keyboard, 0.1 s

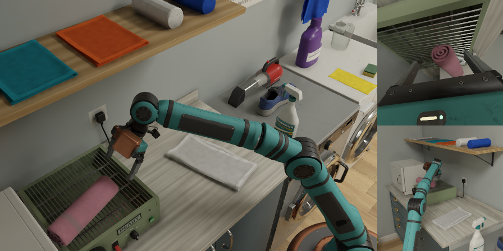R -229 910 818, -42 87 -26, 68 11 -73, 110. Camera 1151, 0 67 74, 100 0 0

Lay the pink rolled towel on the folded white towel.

> a12 r2 s21 q3 j2
